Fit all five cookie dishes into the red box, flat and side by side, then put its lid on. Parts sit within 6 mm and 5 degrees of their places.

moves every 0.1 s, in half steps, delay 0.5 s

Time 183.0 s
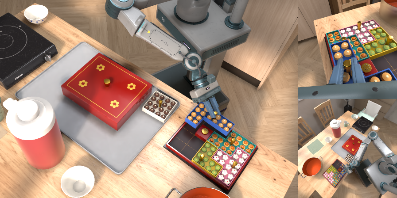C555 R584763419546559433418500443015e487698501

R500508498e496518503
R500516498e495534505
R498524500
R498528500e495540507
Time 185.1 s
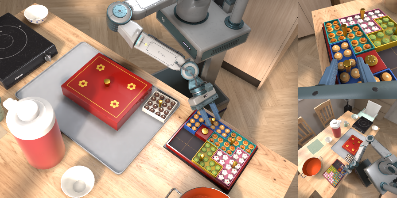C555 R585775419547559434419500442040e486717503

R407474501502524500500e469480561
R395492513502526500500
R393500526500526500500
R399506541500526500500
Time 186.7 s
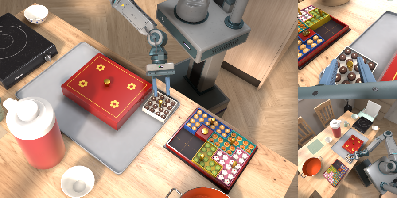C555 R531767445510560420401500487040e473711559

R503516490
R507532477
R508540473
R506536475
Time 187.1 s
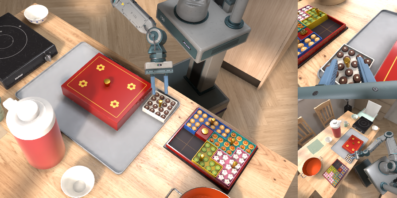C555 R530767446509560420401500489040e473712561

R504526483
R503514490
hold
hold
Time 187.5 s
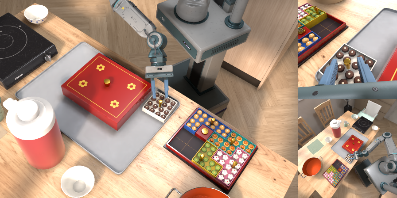C555 R531772443509560420401500488040e473718557

R500500500500500500460
Re501508504
hold
hold
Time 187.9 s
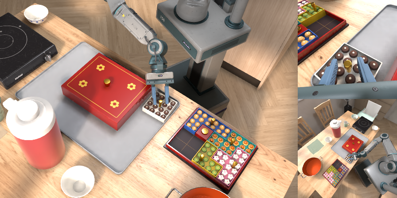C555 R531776440509560420401500488040e473721554

hold
hold
R502480500
R503458495
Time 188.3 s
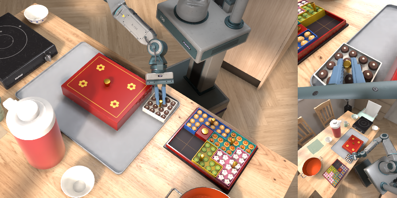C555 R531776440509560420401500488015e474722554

R514446474
R529446449500502500500
R544456427500506500500e507498398
R550468416500506500500
R553478409498506500500
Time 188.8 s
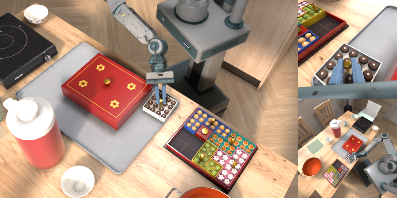C555 R532773440509560420401500489015e473721554

R555484407498506500500e535514382
R557490409500508498500e542518387
R554494411500508498500e547510394
R547502422e548514412
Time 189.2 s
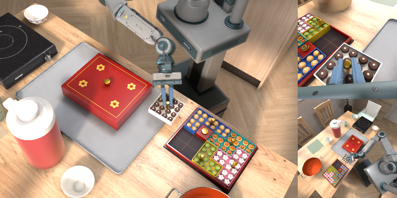C555 R540763425507560420400500492015e474715533

R537514438498504500500
R521522463
R508522485
R500514498
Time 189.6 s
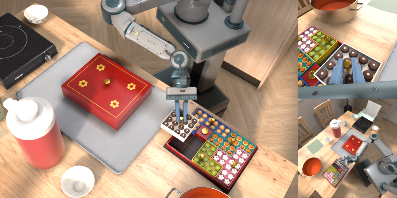C555 R550760408504560420400501496015e480717514

R500508502
hold
hold
hold
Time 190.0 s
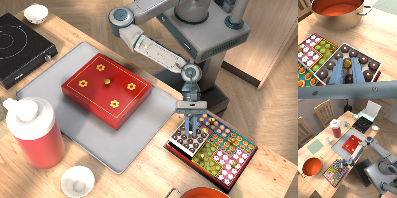C555 R557764396501559419400501499015e489720499

R500508502
R501518504
R500526502e503524504
R500528502500500502500e503526504
R500530502
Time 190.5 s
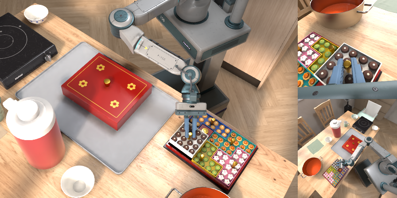C555 R557765396502559419400501499015e489721499

R500528500
R500518500
R500510500
hold
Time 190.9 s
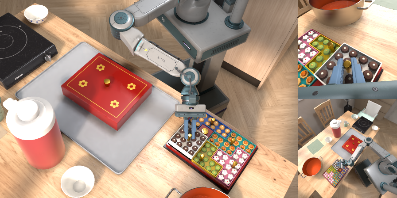C555 R557770396501559419400500498015e490725500

hold
R500502500500500500529
hold
hold
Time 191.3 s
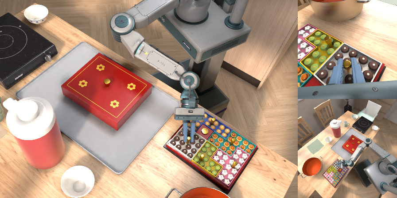C555 R557775396501559419400500498015e490728500

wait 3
R500496502500500500510
R498478502
R493458505e489478508
R473446520
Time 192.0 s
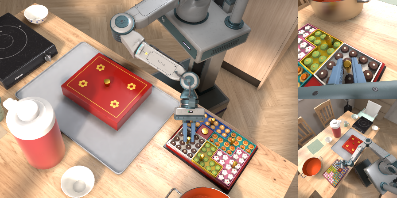C555 R557775396501559419400500498044e490728500

R449446540500502500500
R427456555e451460578
R417468565500502500500e450472598
R411476568500502500500e453472608
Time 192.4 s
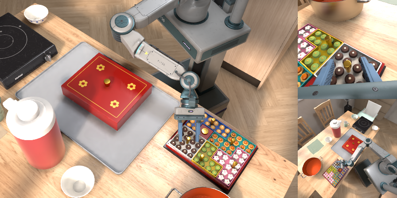C555 R557772397501559419400500498054e489725500

R409482570500504500500e460470613
R409486570e468468616
R411486570500502500500
R411490570500502500500
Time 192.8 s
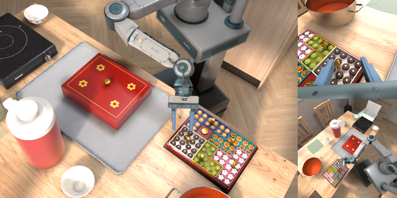C555 R547763404500559419400500499054e482719510

R409490568500504500500e493462614
R409492570
R409492570500502500500
R409492570500502500500
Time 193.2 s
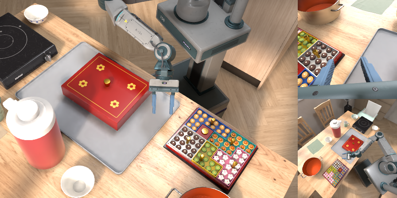C555 R526758421499559419400500502054e473710540

R409494568500504500500e522444594
R409496570
R411498568500502500500
R420500560500502500500
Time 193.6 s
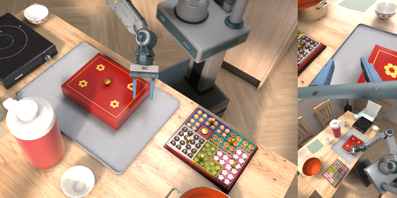C555 R509756434497559419400500503054e472704558

R435506550500502500500
R458514532500502500500
R480518515
R493514505
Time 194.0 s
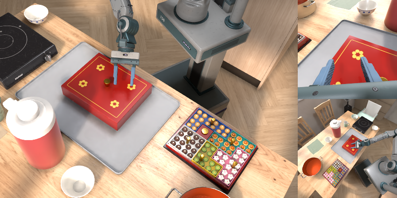C555 R490755450496559419400500505054e477691578

hold
R500500500
hold
hold
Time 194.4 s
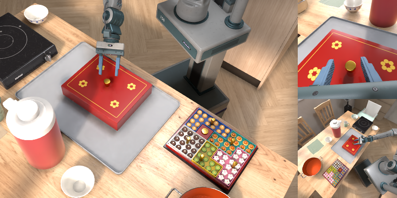C555 R476756461495559419400500507054e482680585

hold
R501516490
R499532482
R499538478
R501534480
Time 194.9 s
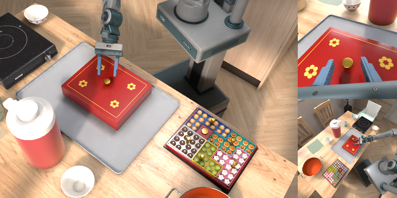C555 R475758461494559419400500507054e482681585

R500524486
R499514492
hold
hold
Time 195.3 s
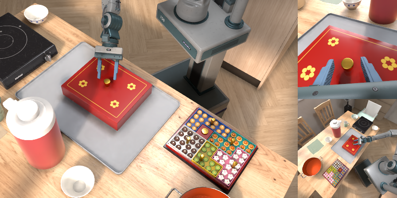C555 R475762459494559419400500507054e480686584

R500500500500500500460
R500500500500500500460
R500500500500500500460
R500500500500500500473
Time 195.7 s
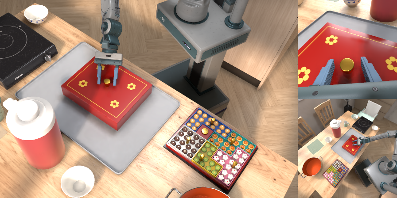C555 R475767456494559419400500507054e478693581

hold
hold
R502480498
R505458495
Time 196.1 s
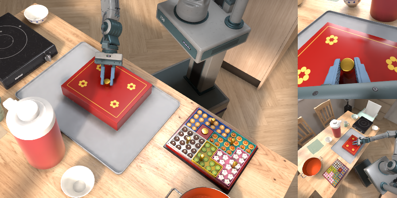C555 R475767456494559419400500507027e478693581

R524440486
R547436477
R567446462498502500500
R582460452e483540470
R591472448e479550453
R593476448e480544434
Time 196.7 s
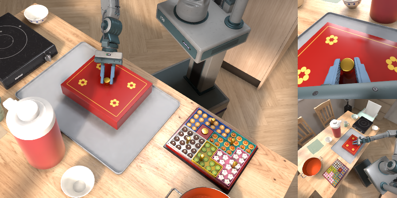C555 R476761455494559420400500507027e479686580

R595480448500500500500e480540420
R593486448
R595488446
R595488448498500498500e496524393
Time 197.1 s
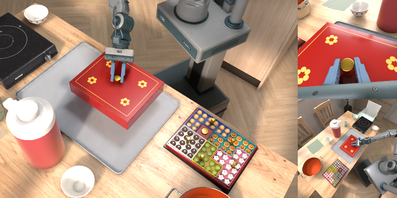C555 R488752448493559420400500509027e477689577

R595488448e505524386
R593492448e513516383
R593492446500500500500e521510380
R593492448e533510378
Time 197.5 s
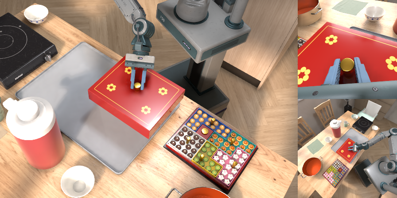C555 R510748435492559420400500509027e472699554

R595494448e537510383
R593492448e548504386
R593496448500500498500e555504391
R593500448e565508393
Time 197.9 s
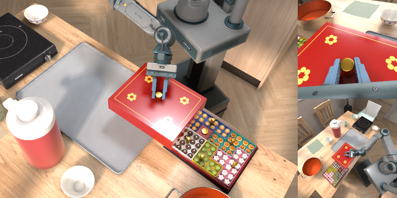C555 R530746423492558419401500510027e475702529

R595500448498500500500e570508399
R594500450498500500500e573508406
R584510455e571512419
R573518459500500500500e565512432
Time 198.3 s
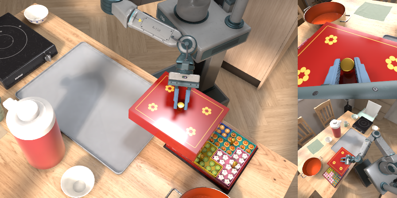C555 R550745411492559419401500511027e484704504

R552530472e552518454
R534532483e534526473
R515530492
R506528499
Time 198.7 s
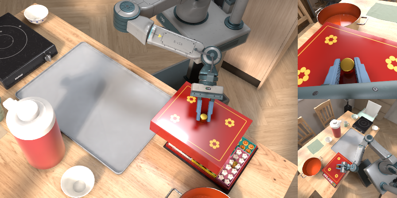C555 R571746400491558419401501512027e499706484

R500518502
R500510502500502500500
hold
R500500500
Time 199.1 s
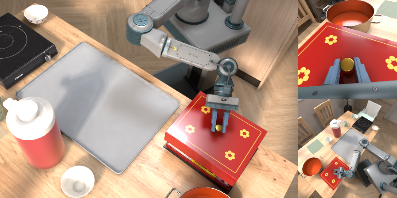C555 R580751394491558419401500512027e507709478

hold
hold
hold
R500498502
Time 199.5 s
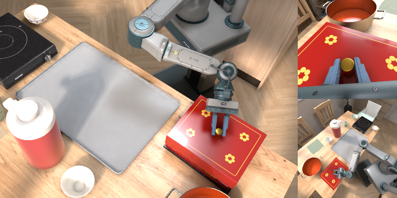C555 R581756394490559420401501512027e508712477

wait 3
R500498502500502502500
R500498502500504502500
R500504502
R500512502
R500522502e502518500
R500528502e504522499
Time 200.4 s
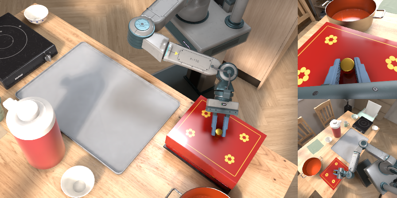C555 R581756394490559420401501512027e508712477

R500528502e504518499
R500524500e504514499
R500520502e504514499
R498510502e498508502
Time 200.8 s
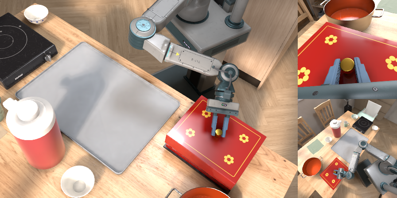C555 R581758394488559420401500514027e509713476

R498502502e502502500
Re500500500
R500500500
hold
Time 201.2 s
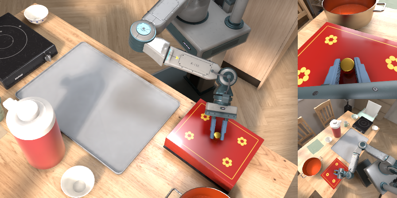C555 R581764394488559420401500514027e509716476

R500502500500500500528
hold
hold
hold
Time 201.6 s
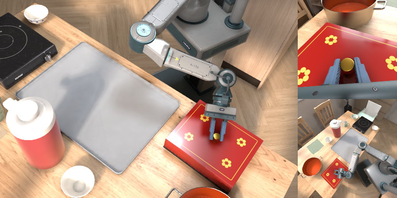C555 R581765394489559420401500514027e509717476

R500496500
R500482502
R501466504e496482501
R500446512e492472503
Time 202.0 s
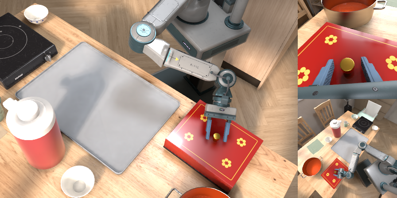C555 R581766394489559420401500514055e509717476

R503434522e492464503
R505426532e492454503
R506428542e491458505
R504434544
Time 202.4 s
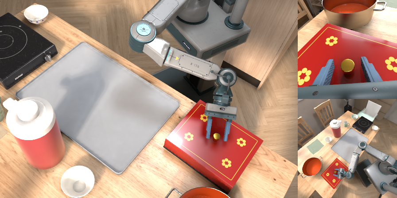C555 R581762394488558420401500514055e509715476

R504446542
R505464534e495478505
R504474526e500488502
R502488514e502498500
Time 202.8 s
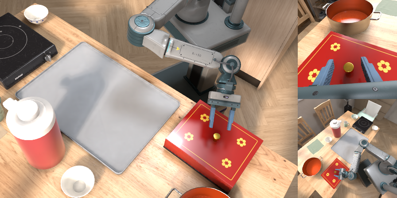C555 R582748401489559420401500514055e507707477

R501496504
hold
hold
hold
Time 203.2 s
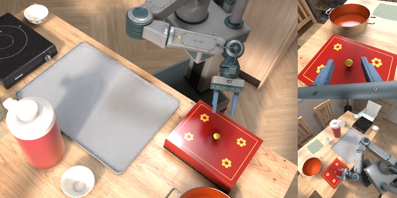C555 R583739408489559420401500514055e506701479

hold
hold
R500500498
hold
hold
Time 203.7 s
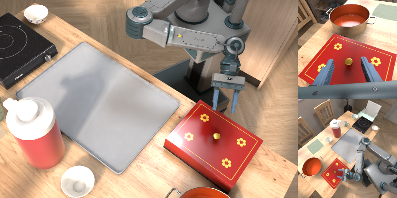C555 R583738409489559420401500514055e506701478

hold
hold
hold
hold
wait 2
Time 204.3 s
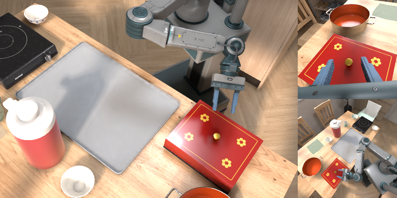C555 R583738408489559420401500514055e506701478

hold
hold
hold
hold
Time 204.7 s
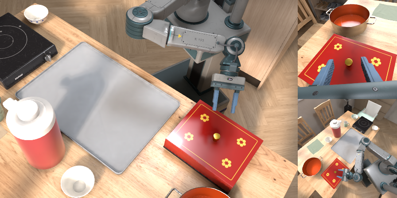C555 R583738408488559420401500514055e506701478

hold
hold
hold
hold
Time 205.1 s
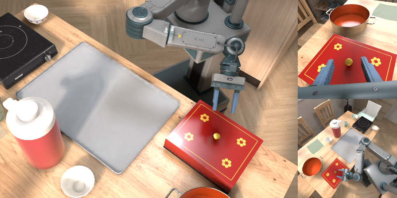C555 R583738408488559420401500514055e506701478

done
